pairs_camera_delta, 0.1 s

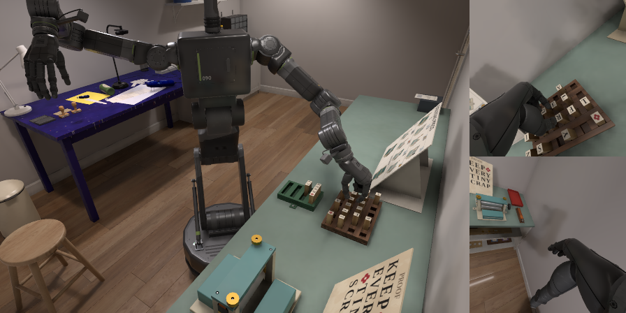R -491 -194 816, 4 85 52, 13 51 -85, 96, tips 15 -12 123, 21 106 124, 4 106 125, -13 107 122, -28 104 102. L 394 136 966, 3 85 52, -82 -27 49, 10, tips 15 -29 124, 15 -65 126, 6 -43 74, -10 -41 65, -22 -40 58. Base. Camera 722, -3 -85 -52

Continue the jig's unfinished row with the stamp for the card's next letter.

R: position x=+0 y=+0 z=+0 | L: position x=+18 y=+15 z=-12 rotation rx=-0.5 ry=+0.2 rz=-0.2 grip=-1 thumb thumb_x=+0 thumb_y=+1 thumb_z=+0 index index_x=-1 index_y=+0 index_z=+0 middle middle_x=+0 middle_y=+0 middle_z=+1 ring ring_x=+0 ring_y=+1 ring_z=+1 little little_x=+1 little_y=+1 little_z=+0 | base forward=+0 left=+0 turn_left=+0.0
